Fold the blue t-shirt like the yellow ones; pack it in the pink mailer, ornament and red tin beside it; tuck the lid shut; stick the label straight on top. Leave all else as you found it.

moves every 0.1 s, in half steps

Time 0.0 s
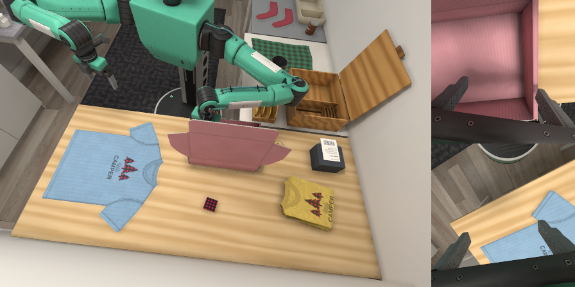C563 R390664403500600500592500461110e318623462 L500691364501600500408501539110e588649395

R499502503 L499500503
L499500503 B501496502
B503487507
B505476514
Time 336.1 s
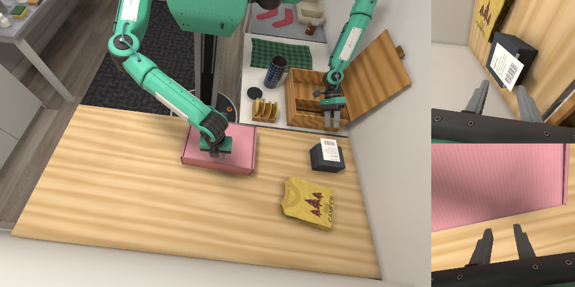C563 R512680328514599498598486485034e432612392 L645683371512557419491582556046e657591486

L496496500499488498500
L496496500499482498500
L495496498500476500503
L492496497500470500500
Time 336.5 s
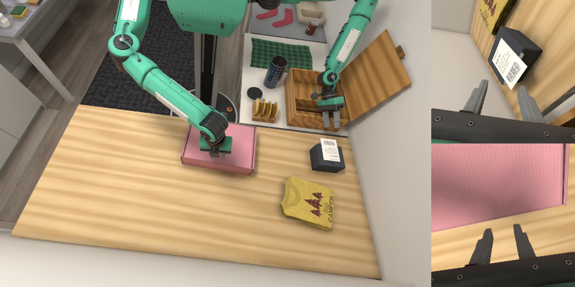C563 R512680328514599498598486485034e432612392 L644682370524557421483582554049e658591483

L491496495499468498500
L491496495497468497500
L491496495497466497500
L491498495497466497500
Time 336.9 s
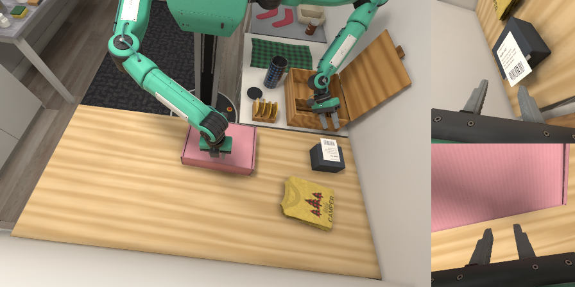C563 R512680328514599498598486485034e432612392 L643681369544555429471583547049e658595474

L489498494497468495503
L489498494497468495500
L489500494496466495500
L489502494496466495500
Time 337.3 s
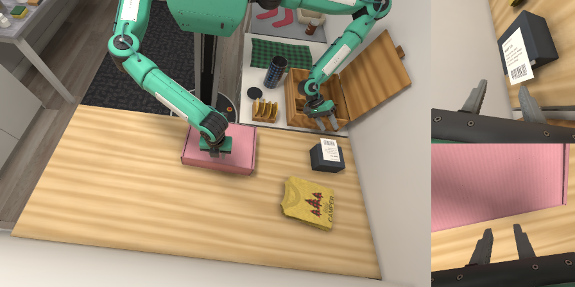C563 R512680328514599498598486485034e432612392 L641681367562552440463586536052e657600462

L487502495496466495500
L485500496495466494500
L485502496497468493503
L487502495497468495500e474524424
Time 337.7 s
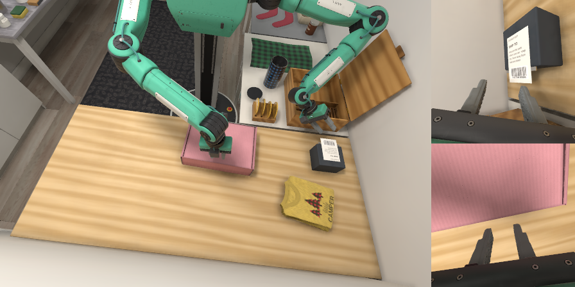C563 R512680328514599498598486485034e432612392 L638682365576547456459588524055e653606448

L487502495497466495500
L485502496497466493500
L483506497498468490500
L482508495497470488500
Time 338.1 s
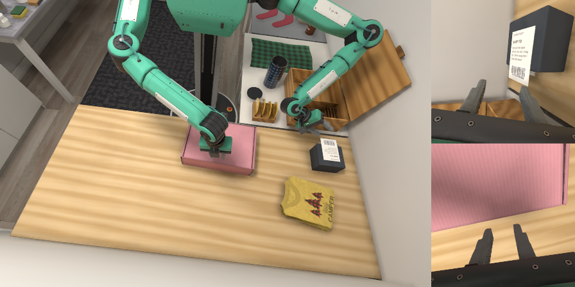C563 R512680328514599498598486485034e432612392 L635683364587542475460591512055e647611434

L483512497496470486500
L483516497497470484500
L484520499499474483500e449530433
L489524501499480483500e446504426
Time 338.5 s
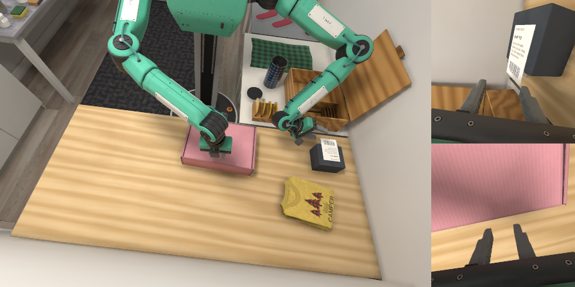C563 R512680328514599498598486485034e432612392 L632687363595531493469595503055e638618421

L496520502499484483500e446488426
L499518503499488487500e453494442
L499514503498494492500e465504461
L500508504
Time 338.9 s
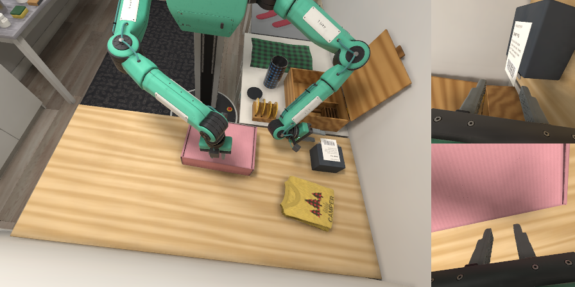C563 R512680328514599498598486485034e432612392 L632691362598522500478598500055e630615410

L500502504500498500500
L497500503
hold
hold
